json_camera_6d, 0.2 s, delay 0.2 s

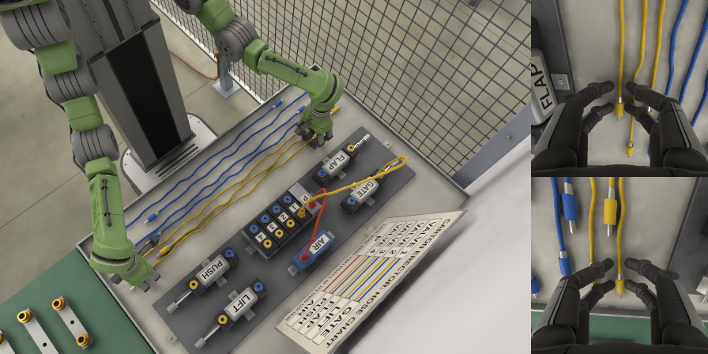R -326 259 1124, 0 38 92, 75 60 -26, 14, tips 18 -15 147, 18 15 146, -18 15 146, -18 -15 146. L 146 -123 1303, -3 42 91, -67 -68 29, 15, tips 19 16 147, 18 -15 146, -18 -15 146, -18 15 146. Base. Camera 1159, 1 -40 -91
{"right": {"position": [-0.326, 0.259, 1.124], "rotation": [0.657, -0.697, 0.287, 0.754, 0.605, -0.256], "gripper": 0.014, "thumb": [0.018, -0.015, 0.147], "index": [0.018, 0.015, 0.146], "middle": [-0.018, 0.015, 0.146], "ring": [-0.018, -0.015, 0.146]}, "left": {"position": [0.146, -0.123, 1.303], "rotation": [-0.741, 0.598, -0.305, -0.671, -0.682, 0.291], "gripper": 0.015, "thumb": [0.019, 0.016, 0.147], "index": [0.018, -0.015, 0.146], "middle": [-0.018, -0.015, 0.146], "ring": [-0.018, 0.015, 0.146]}, "base": [0.000, 0.000, 0.000]}

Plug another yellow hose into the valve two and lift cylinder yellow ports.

{"right": {"position": [-0.326, 0.263, 1.133], "rotation": [0.656, -0.697, 0.288, 0.754, 0.604, -0.257], "gripper": 0.016, "thumb": [0.018, -0.016, 0.147], "index": [0.018, 0.016, 0.146], "middle": [-0.018, 0.016, 0.147], "ring": [-0.018, -0.016, 0.146]}, "left": {"position": [0.152, -0.117, 1.301], "rotation": [-0.762, 0.576, -0.295, -0.647, -0.701, 0.300], "gripper": 0.017, "thumb": [0.019, 0.016, 0.147], "index": [0.018, -0.017, 0.147], "middle": [-0.018, -0.017, 0.146], "ring": [-0.018, 0.017, 0.147]}, "base": [0.000, 0.000, 0.000]}
